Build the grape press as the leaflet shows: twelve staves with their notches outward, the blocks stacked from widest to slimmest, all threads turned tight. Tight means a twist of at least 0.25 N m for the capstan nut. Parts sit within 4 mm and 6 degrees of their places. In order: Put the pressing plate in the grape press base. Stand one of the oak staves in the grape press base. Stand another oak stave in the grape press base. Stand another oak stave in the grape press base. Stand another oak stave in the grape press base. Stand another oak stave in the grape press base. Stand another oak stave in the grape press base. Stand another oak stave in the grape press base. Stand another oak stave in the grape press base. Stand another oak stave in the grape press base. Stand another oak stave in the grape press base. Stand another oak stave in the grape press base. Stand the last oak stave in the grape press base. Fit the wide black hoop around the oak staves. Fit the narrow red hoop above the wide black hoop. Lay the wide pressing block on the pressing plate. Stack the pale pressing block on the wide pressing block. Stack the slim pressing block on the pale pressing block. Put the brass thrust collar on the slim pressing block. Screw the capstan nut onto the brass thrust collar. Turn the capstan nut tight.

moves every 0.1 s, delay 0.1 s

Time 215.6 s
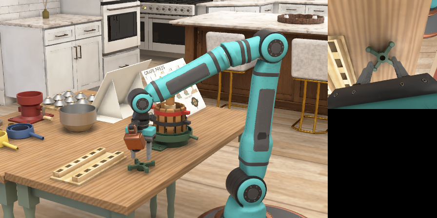C516 R477687724500600501595500468052

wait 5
R501499501
hold
hold
hold
R502505501499500500500
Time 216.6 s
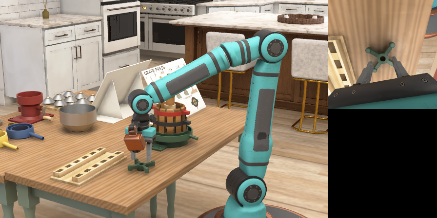C516 R477687724500600501595500468052

R502510501
R502517501
R501519500
R501517500
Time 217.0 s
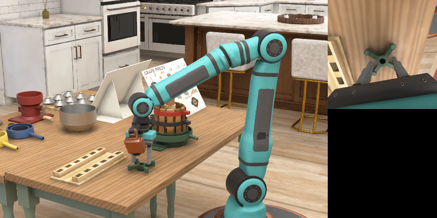C516 R477692724500600500595500468052

R502512500
R501506500
R501502500499500500460
R501500501499500500460
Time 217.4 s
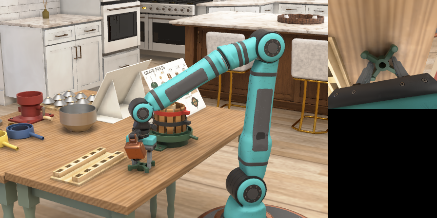C516 R477696724500600500595500468052

R501499501500500500460
R501499501500500501463
R501498500
R501492500
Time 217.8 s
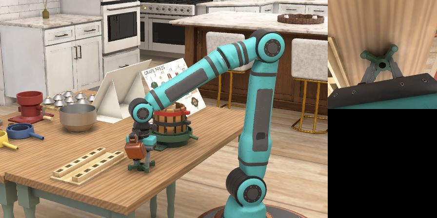C516 R477696725500600500595500468036

R501483501
R501466503500501500500
R503451506500502500500
R506438514500504500500
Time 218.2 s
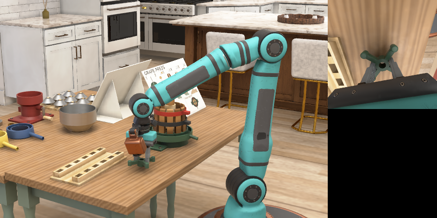C516 R477687725500600499594500467036

R509433523500506500500
R512435533500508500500
R515440540501510500500
R518446548501512500500
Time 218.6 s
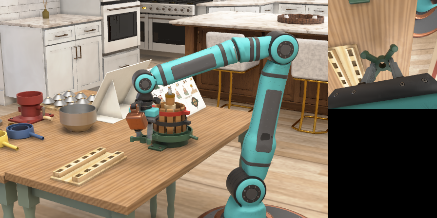C516 R480667733500600499592500460036

R520451553501513500500
R521457558501515499500
R522462561501515499500
R523466563501516499500
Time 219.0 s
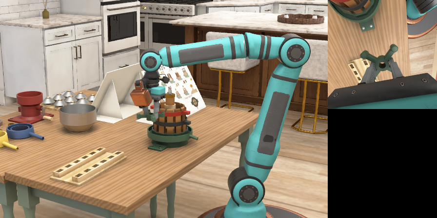C516 R487651752500600499584500446036

R524467564501516500500
R524468564501516500500
R523468564501516500500
R523469564501516499500
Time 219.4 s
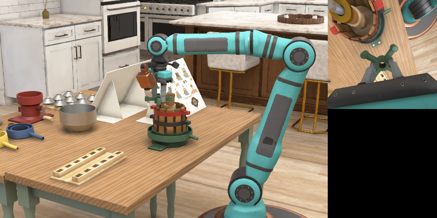C516 R496639777499600498570499429036

R523469563501516499500
R522473559501515499500
R520478552501514500500
R516489542502511500500
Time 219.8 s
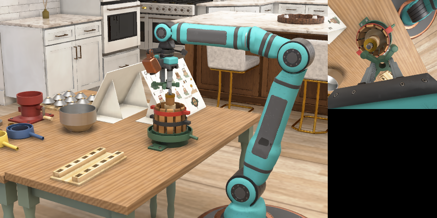C516 R503629798499600498556499417036

R512500532501508499500
R507508519501504499500
R504510509
R502506502
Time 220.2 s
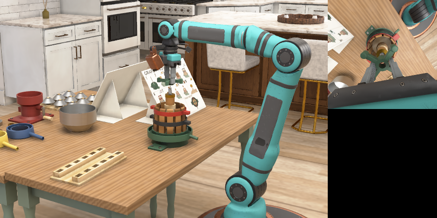C516 R506631807500600499550499413036

hold
hold
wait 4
R501499499
hold
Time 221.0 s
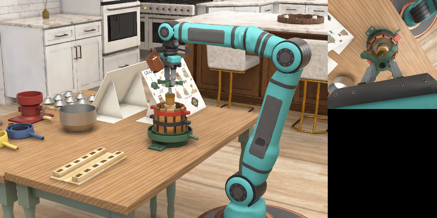C516 R506632807500600500550500413036

hold
hold
R500500498500501500500
R500503497
R500506498
